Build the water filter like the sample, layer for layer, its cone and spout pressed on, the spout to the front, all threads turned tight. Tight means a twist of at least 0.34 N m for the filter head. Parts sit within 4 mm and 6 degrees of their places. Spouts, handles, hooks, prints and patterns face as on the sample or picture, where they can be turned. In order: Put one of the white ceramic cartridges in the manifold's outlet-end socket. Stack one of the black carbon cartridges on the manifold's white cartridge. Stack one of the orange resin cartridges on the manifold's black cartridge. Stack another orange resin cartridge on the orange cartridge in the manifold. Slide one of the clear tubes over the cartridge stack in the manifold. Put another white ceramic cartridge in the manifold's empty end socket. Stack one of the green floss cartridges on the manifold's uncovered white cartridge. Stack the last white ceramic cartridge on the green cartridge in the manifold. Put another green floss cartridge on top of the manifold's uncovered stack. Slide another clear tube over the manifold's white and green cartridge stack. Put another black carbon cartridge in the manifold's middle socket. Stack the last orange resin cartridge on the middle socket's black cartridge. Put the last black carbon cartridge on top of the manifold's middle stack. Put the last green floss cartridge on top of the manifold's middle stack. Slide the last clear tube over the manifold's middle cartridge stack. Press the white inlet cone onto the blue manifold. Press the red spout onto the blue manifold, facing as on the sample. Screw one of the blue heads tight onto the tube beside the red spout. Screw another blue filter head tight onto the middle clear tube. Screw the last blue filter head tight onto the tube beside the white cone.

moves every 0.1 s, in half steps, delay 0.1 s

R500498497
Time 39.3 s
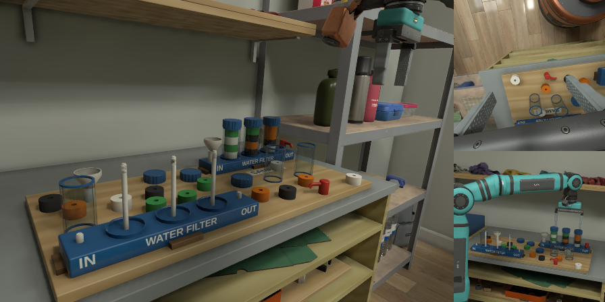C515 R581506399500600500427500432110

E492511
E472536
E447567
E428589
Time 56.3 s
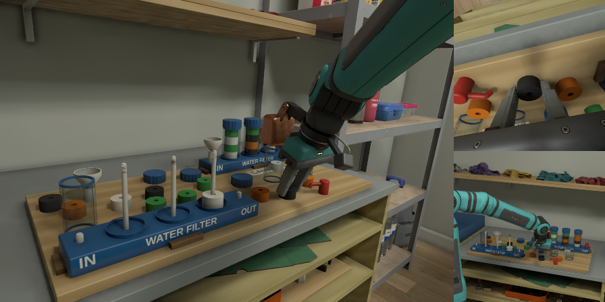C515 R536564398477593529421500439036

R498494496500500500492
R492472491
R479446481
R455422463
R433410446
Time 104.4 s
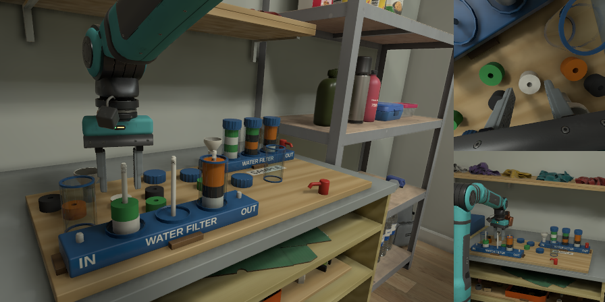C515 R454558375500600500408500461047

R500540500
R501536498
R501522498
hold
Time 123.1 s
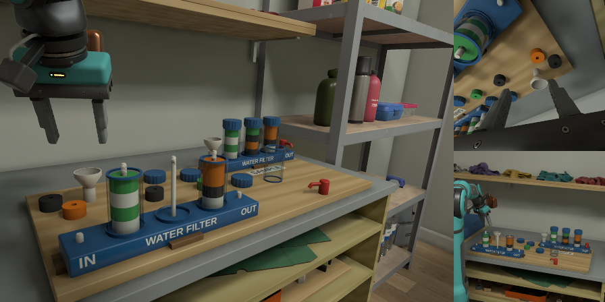C515 R441534361495590543401500487058

R397566565510546501500
R412584554508538501500
R438598538506528500500
R465604522
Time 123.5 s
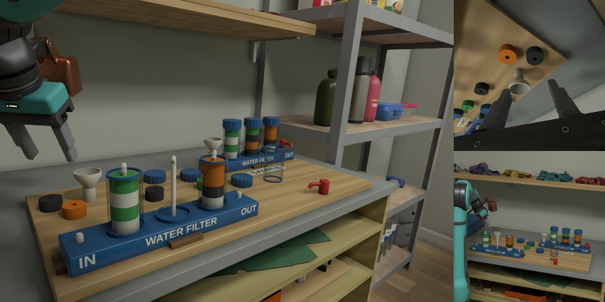C515 R426546370505588547400500509058

R487588509
R498556502
R502526500
hold
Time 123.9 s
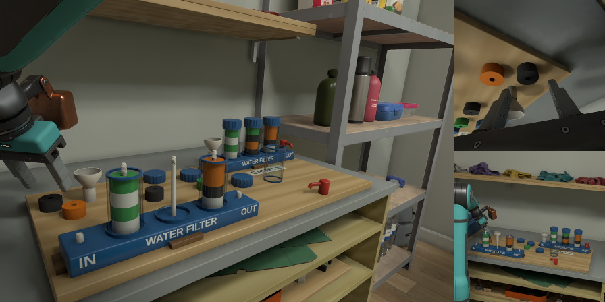C515 R424557371506588548401500512058

hold
hold
hold
R502514500500500500489
R502528500
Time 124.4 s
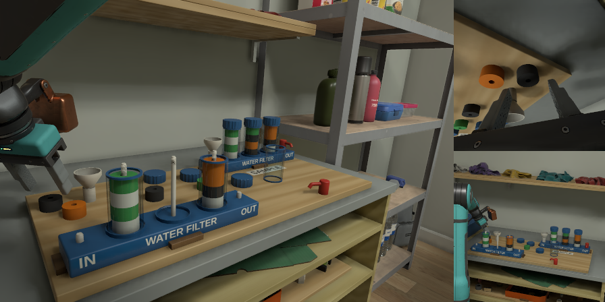C515 R424558371506588548401500512054

R502536500
R502532500
R502520498
hold
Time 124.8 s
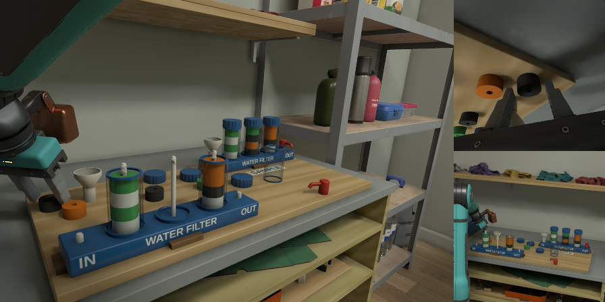C515 R424564371506588547401500512047

hold
hold
R502498500
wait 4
R504496500
hold
hold
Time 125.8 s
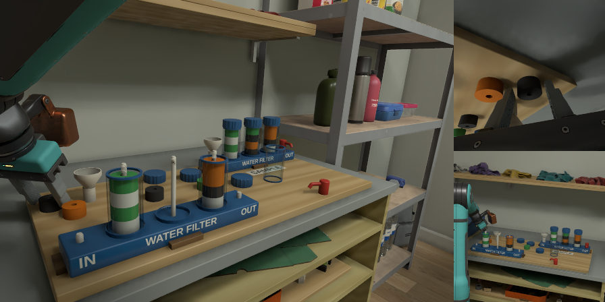C515 R424564371506588548401500512047

R502498500500500500483
hold
hold
hold
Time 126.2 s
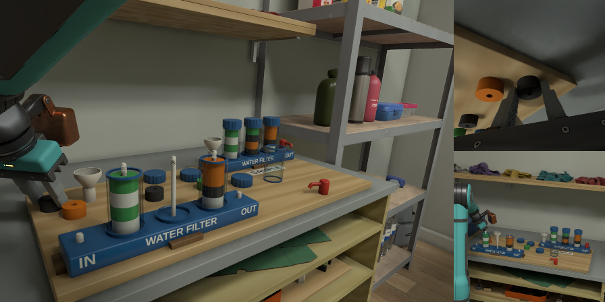C515 R424564371506588548401500512035

R502484500
R502460500500500502493
R510430499500498502504
R525404493500492500500
R551398486500482500500
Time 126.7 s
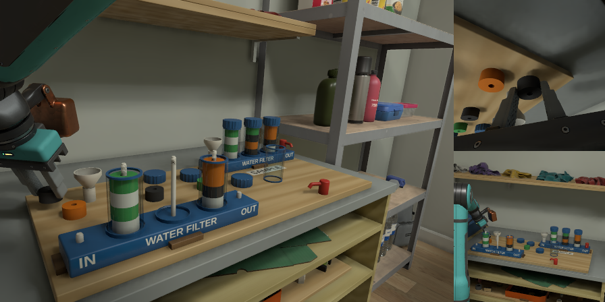C515 R425556371505588548401500511035

R578406479500470500500
R600420473500462500500
R615434469500456500500
R620442467502454500500
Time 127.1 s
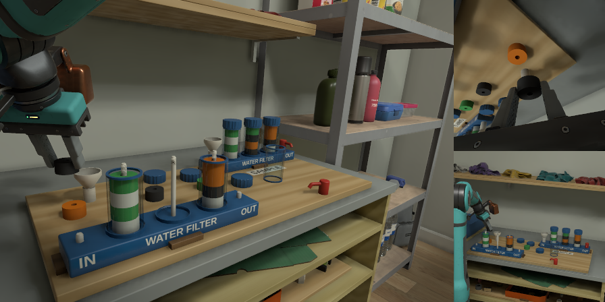C515 R438543368497588548400500493035

R623446466502454500500
R624446466500454500500
R623446467500452500500
R623450466500452500500
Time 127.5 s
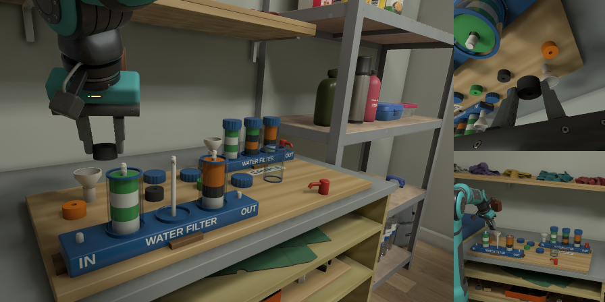C515 R455536363486588546404500471035

R623454465500452500500
R616466465500456500500
R606482469501460498500
R580496476501468498500
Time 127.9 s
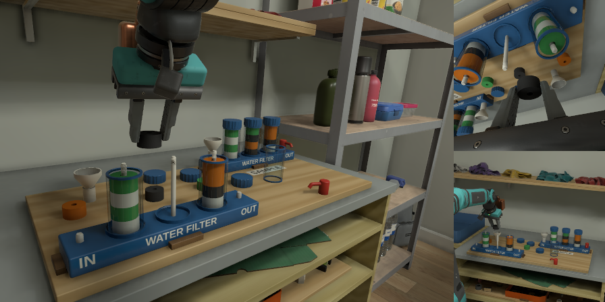C515 R474530358475588541414499448035

R549500486
R523500492
hold
hold
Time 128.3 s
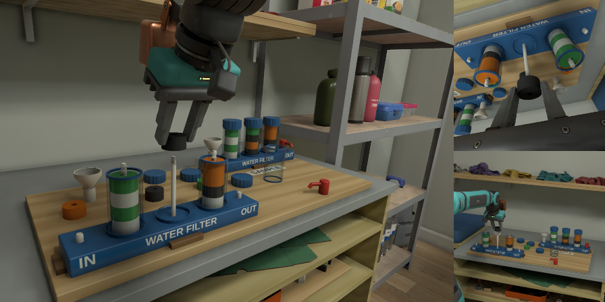C515 R481530356471588538421500439035

hold
R500506500
R500514500
R500522500
R501528498
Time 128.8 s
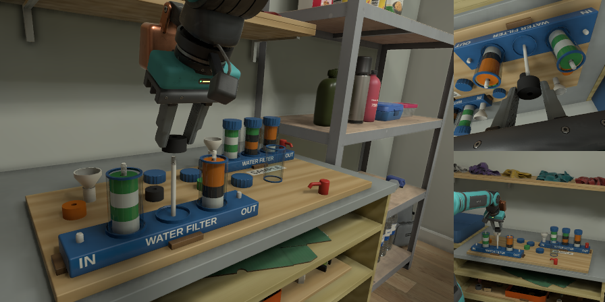C515 R481531356471588538421500439035

R501546498
R501566498
R501582498
R501590498
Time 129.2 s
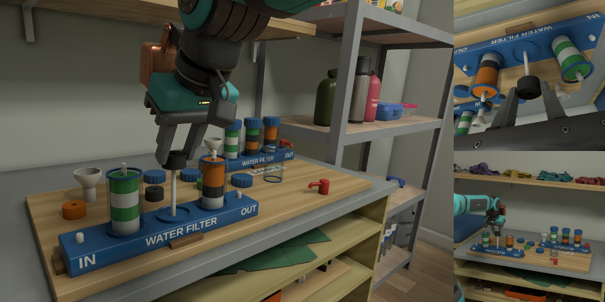C515 R481540356471588538421500439035

R501592498
R501588498
R501570498
R502546497
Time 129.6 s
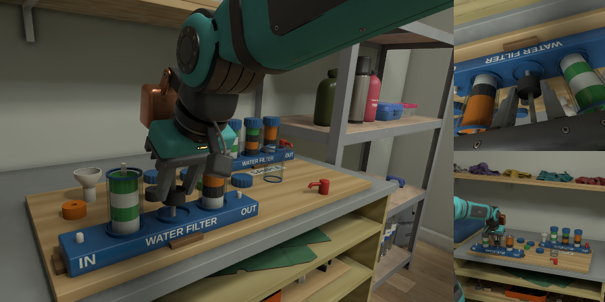C515 R481553356471588538421500439035

R501522498
hold
hold
hold
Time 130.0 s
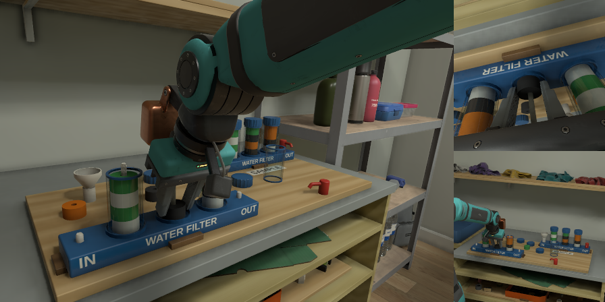C515 R481557356471588538421500439035

R501500498500500500512
hold
hold
hold
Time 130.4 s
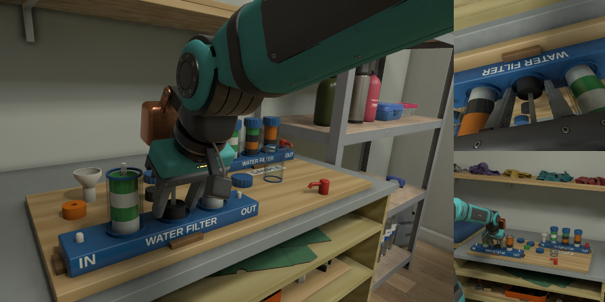C515 R481558356471588538421500439047

R501482498
R501456498
R500420500
R494388501
R476378505
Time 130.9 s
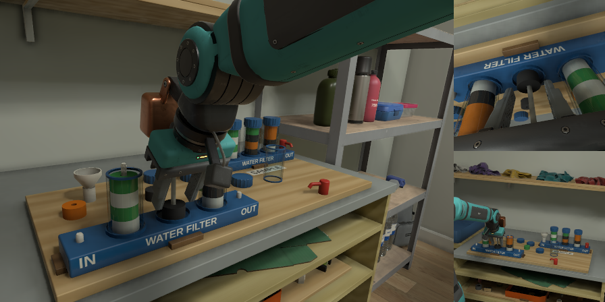C515 R481551356471588538421500439047

R447390510497498498500
R417434517495498496500
R393488524494500495500
R381536526491500495500
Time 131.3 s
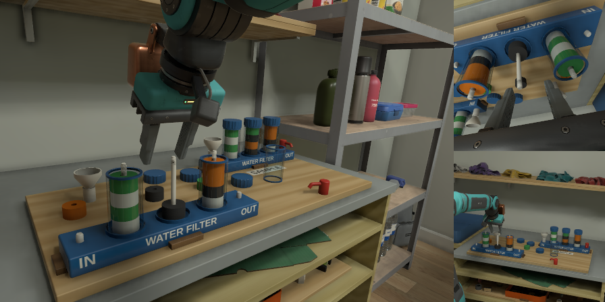C515 R473535358472589537421501438047

R376564525491500495500
R376576526492500494500
R378580524494500495500
R386580523494500495500
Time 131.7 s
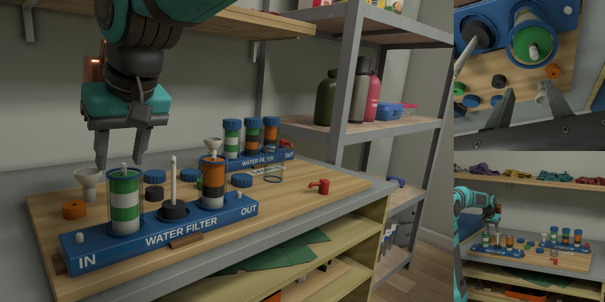C515 R454545362475591533421500439047

R400580519
R426564514496500499500
R457540507
hold
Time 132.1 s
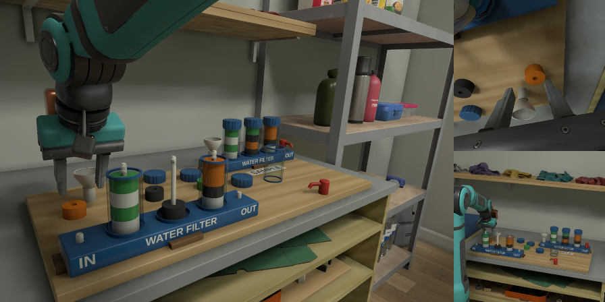C515 R438557366477593530421500439047

hold
hold
hold
R501514498
R501528498
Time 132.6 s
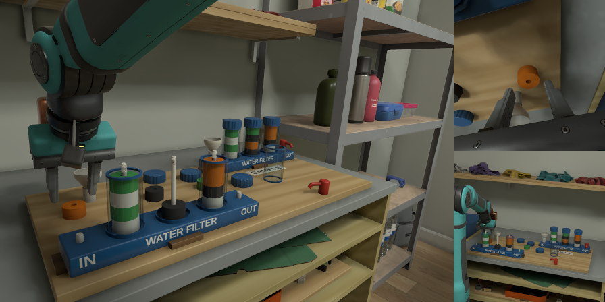C515 R437558366477593530421500439047

R501536498
R500532500
R503520500
hold
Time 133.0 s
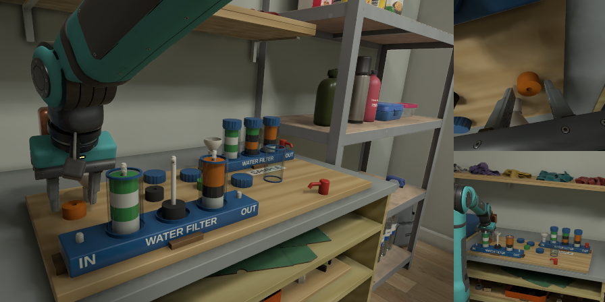C515 R437563366477593530421500439047

hold
R501500498
hold
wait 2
R500498500500500500483
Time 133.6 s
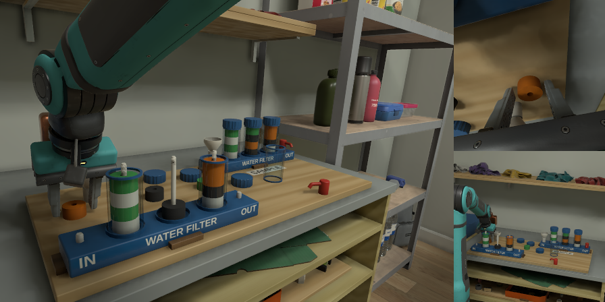C515 R437565366477593530421500439047

hold
hold
hold
R504492498500500500493
